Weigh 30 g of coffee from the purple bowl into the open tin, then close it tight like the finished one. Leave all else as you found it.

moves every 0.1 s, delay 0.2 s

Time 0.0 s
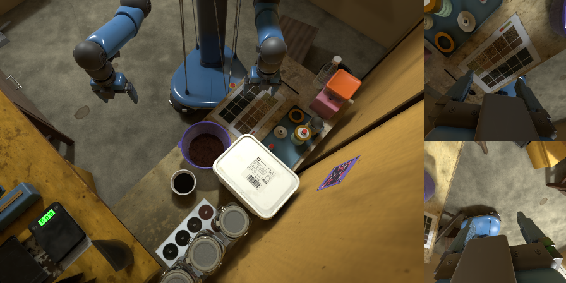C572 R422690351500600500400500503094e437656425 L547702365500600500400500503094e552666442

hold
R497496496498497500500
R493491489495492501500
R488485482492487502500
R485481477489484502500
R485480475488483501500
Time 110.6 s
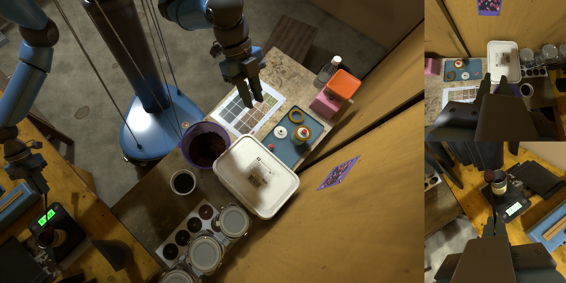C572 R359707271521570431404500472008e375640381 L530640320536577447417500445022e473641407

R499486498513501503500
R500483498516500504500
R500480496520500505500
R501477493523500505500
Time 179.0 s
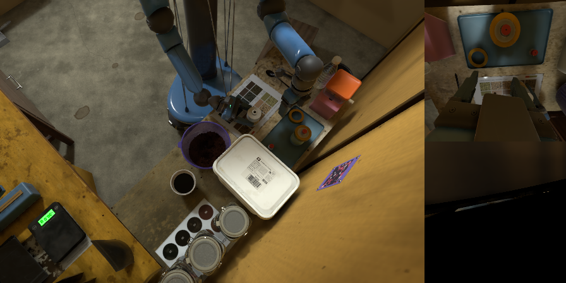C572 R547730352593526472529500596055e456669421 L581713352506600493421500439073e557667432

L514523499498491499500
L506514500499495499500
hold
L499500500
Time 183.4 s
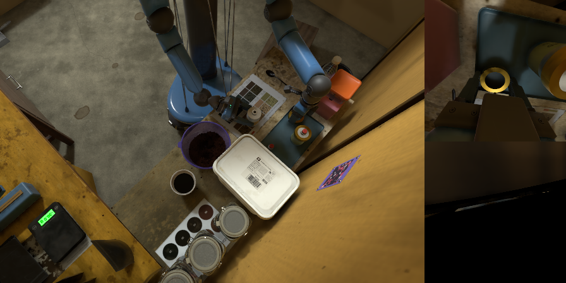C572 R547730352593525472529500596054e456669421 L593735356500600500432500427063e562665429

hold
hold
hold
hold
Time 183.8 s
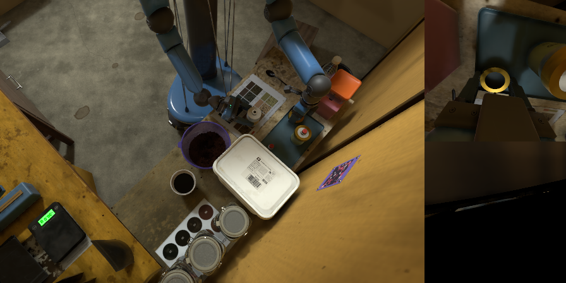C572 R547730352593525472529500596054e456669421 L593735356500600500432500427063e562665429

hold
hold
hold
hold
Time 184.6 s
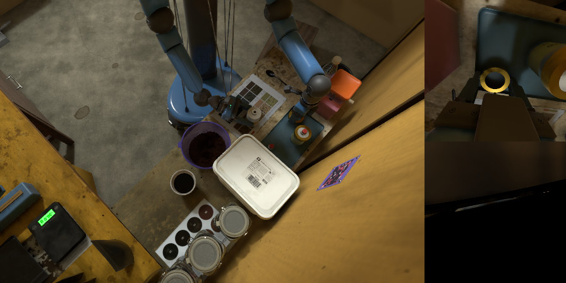C572 R547730352593525472529500596054e456669421 L593735356500600500432500427063e562665429

hold
hold
hold
hold
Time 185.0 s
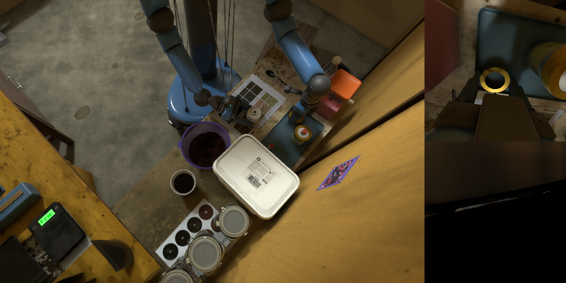C572 R547730352593525472529500596054e456669421 L593735356500600500432500427063e562665429

hold
hold
hold
hold
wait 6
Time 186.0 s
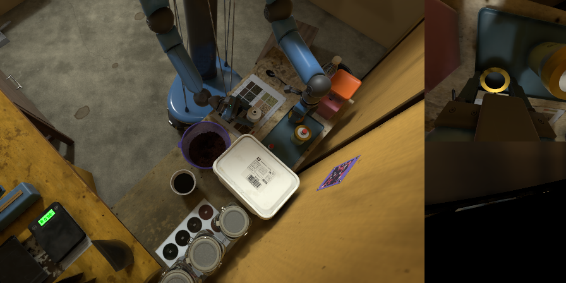C572 R547730352593525472529500596054e456669421 L593735356500600500432500427063e562665429

hold
hold
hold
hold
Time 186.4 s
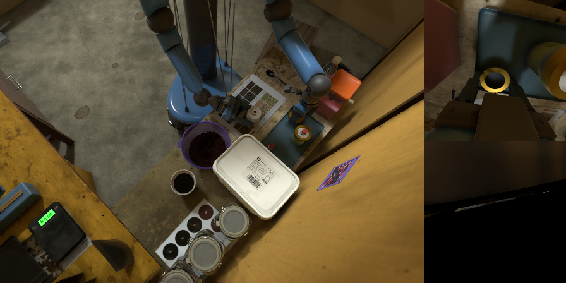C572 R547730352593525472529500596054e456669421 L593735356500600500432500427063e562665429

hold
hold
hold
hold
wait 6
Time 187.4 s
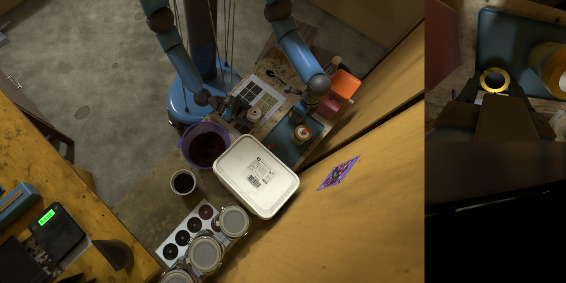C572 R547730352593525472529500596054e456669421 L593735356500600500432500427063e562665429

hold
hold
hold
hold
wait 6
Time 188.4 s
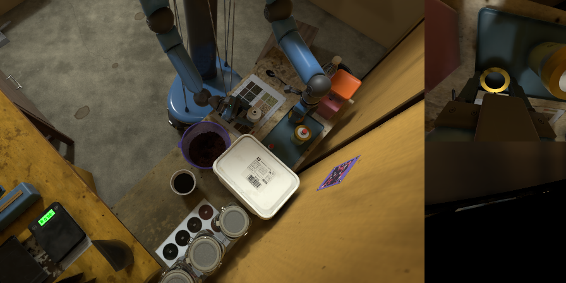C572 R547730352593525472529500596054e456669421 L593735356500600500432500427063e562665429

hold
hold
hold
hold
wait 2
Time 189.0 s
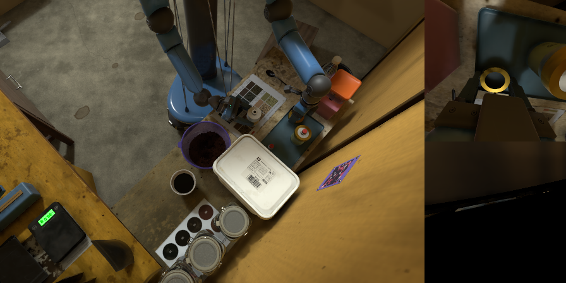C572 R547730352593525472529500596054e456669421 L593735356500600500432500427063e562665429

hold
hold
hold
hold
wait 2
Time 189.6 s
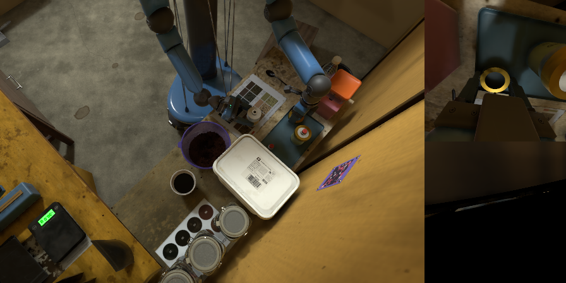C572 R547730352593525472529500596054e456669421 L593735356500600500432500427063e562665429

hold
hold
hold
hold
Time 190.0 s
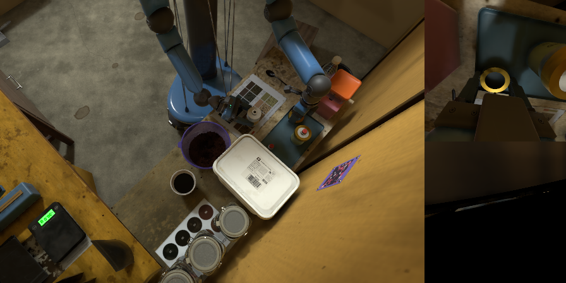C572 R547730352593525472529500596054e456669421 L593735356500600500432500427063e562665429

hold
hold
hold
hold
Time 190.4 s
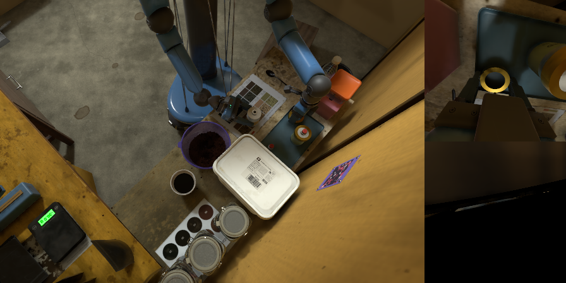C572 R547730352593525472529500596054e456669421 L593735356500600500432500427063e562665429

hold
hold
hold
hold
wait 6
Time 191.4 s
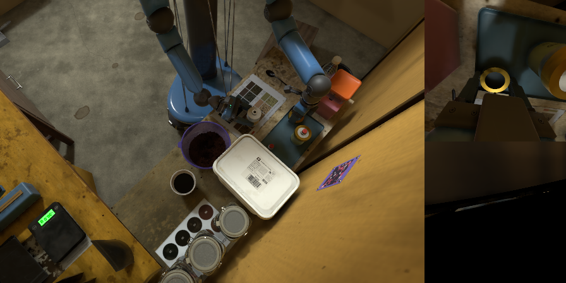C572 R547730352593525472529500596054e456669421 L593735356500600500432500427063e562665429

hold
hold
hold
hold
hold
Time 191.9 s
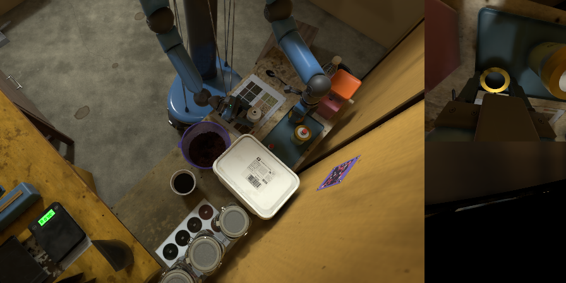C572 R547730352593525472529500596054e456669421 L593735356500600500432500427063e562665429

hold
hold
hold
hold
L500485500500499500500
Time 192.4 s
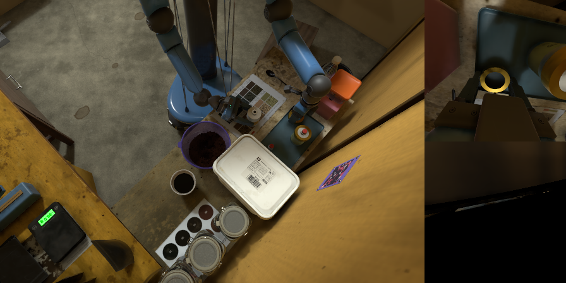C572 R547730352593525472529500596054e456669421 L593735356500600500432500427063e562665429

L497471500500496500500
L487466500500485500500
L476468499501474500500
L469471499501468501500
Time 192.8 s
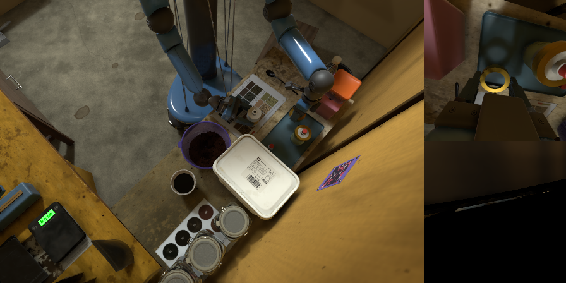C572 R547730352593525472529500596054e456669421 L590725356500600499440500420063e561666431

L467475499500466501500
L466478498500466500500
L464481497501466500500
L462484497500465501500
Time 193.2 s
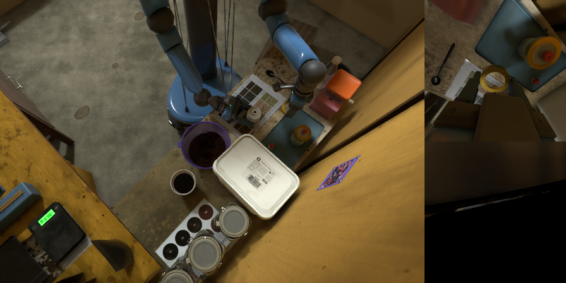C572 R547730352593525472529500596054e456669421 L576713355500600500486500401063e557667432

L462487496500465501500
L461493496500466500500
L460498496500466500500
L462507496500466501500
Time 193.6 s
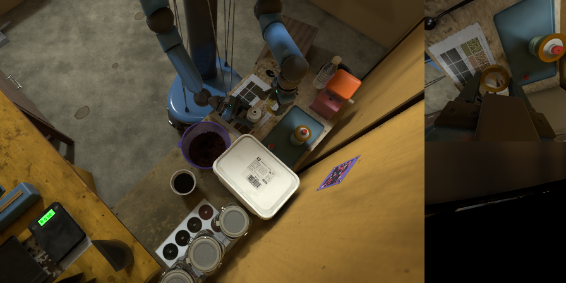C572 R547730352593525472529500596055e456669421 L559708354500600500537500407063e552667431

L468515495500468501500
L480521497500479500500
L492523499500491500500
L498519500
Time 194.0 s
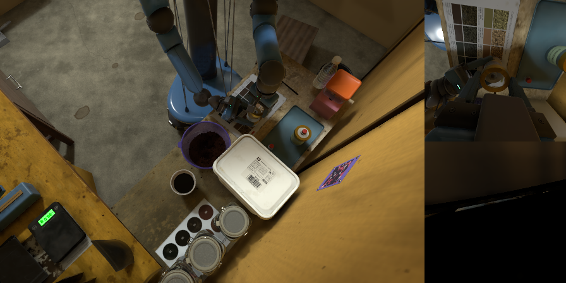C572 R547730352593525472529500596055e456669421 L545713352500600500573500431063e549667431

L500513500
L500507500
hold
hold
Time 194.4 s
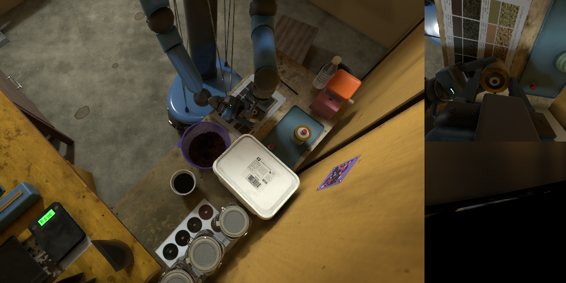C572 R547730352593526472529500596054e456669421 L545719352500600501574500433063e549667431

hold
hold
hold
hold
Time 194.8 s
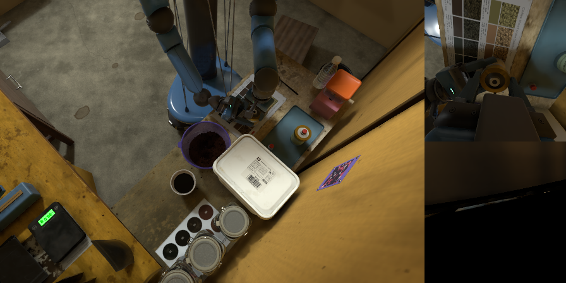C572 R547730352593526472529500596054e456669421 L545719352500600501574501433063e549667431

L500503499499516500500
L500503499499532501500
L500503499499544501500
L500503499499552500500
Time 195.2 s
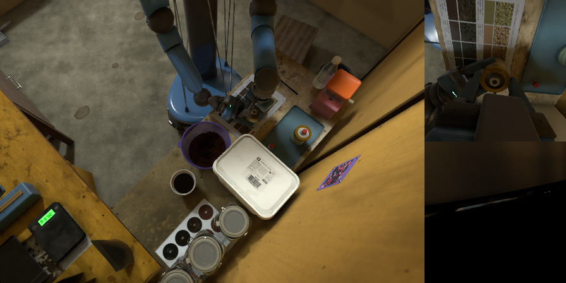C572 R547730352593526472529500596054e456669421 L545719352500600501557501418063e549667431

L500503499499556500500
L500503499499557501500
L500503499499557501500
L500503499498557501500
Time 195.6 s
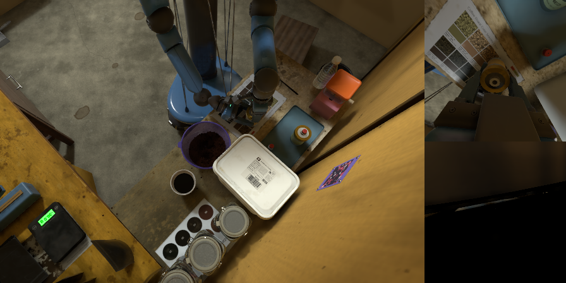C572 R547730352592526472529501596055e456669421 L545719352500600501480502402063e549667431

L500503499498557501500
L500503499499557502500
L500503499499557502500
L499502499499557502500
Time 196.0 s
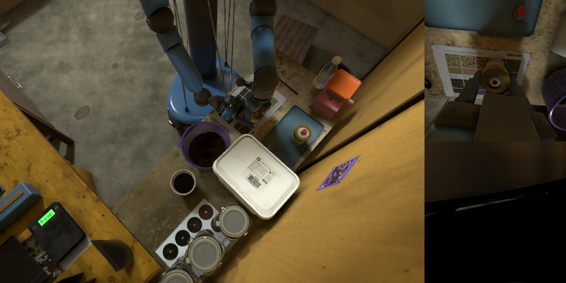C572 R547730352592526472529501596054e456669422 L545719352501600501413502451063e549667431

L499502500499557502500
L499502500500557502500
L499502500500557502500
L500502500500557502500
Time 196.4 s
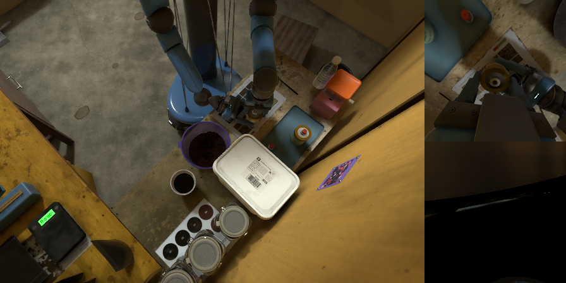C572 R547730352592526472529500596054e456669421 L545719352502600500406502533063e548667431

L500502500501556502500
L500502500501556502500
L500502500501557501500
L500502500501557501500
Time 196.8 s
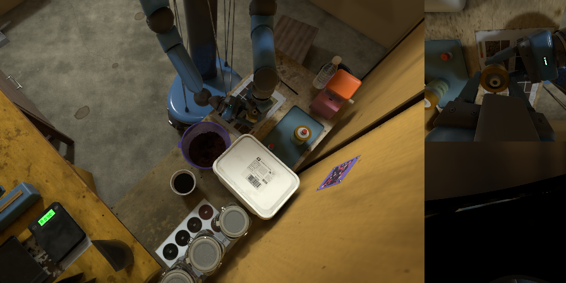C572 R547730352592526472529500596054e456669421 L545720352501600499462501593063e549667432

L500502500501556501500
L500502500501556500500
L500502500501557500500
L500502500501555500500
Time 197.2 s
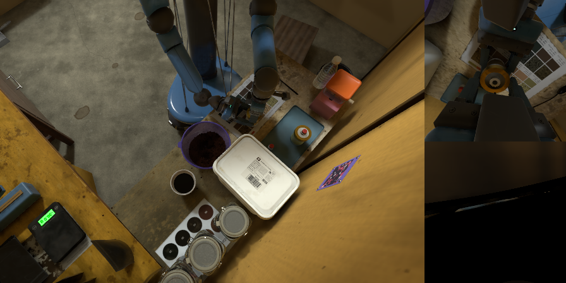C572 R547730352593526472529500596054e456669421 L545720352500600499544501590063e549667432

L501502499501547500500
L501502499501537500500
L500502500500521500500
L500502500500508500500
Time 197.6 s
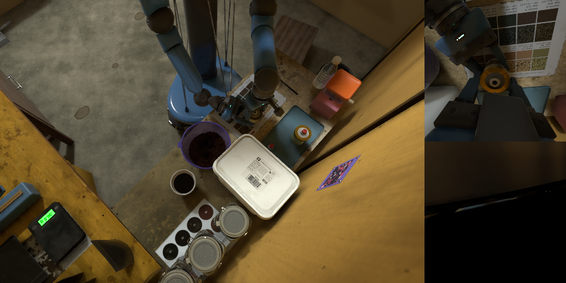C572 R547730352593526472529499596054e456669421 L545720352500600500592500540063e549667432

hold
hold
hold
hold
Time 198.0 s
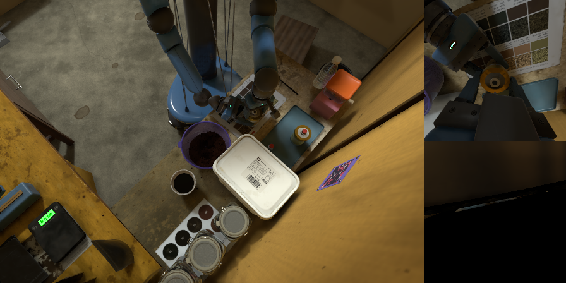C572 R547730352593526472529500596054e456669421 L545720352500600500594500534063e549667432

hold
L500502499500500500513
hold
hold
hold
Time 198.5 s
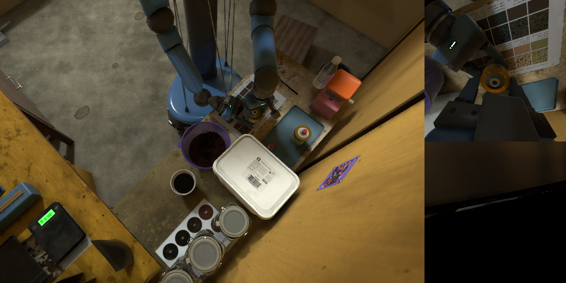C572 R547730352593525472529500596054e456669421 L545720352500600500594500534063e549667432

hold
hold
hold
hold
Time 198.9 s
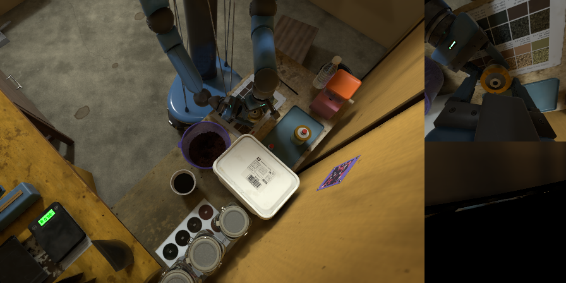C572 R547730352593526472529500596054e456669421 L545720352500600500594500534076e549667432

L501500500500486500500
L501500500500470500500
L500501500500459500500
L500501500501452500500
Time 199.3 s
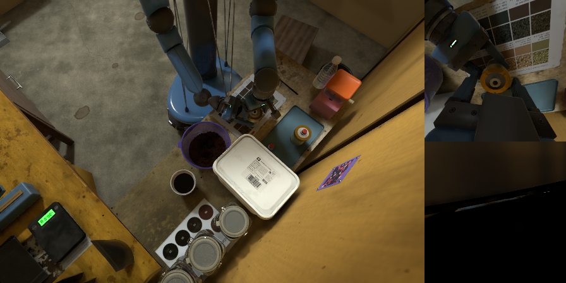C572 R547730352593526472529500596055e456669421 L545720352500600500588500548076e549667432

L500500500501448500500
L500500500500447500500
L500500500500447500500
L500500500500448500500
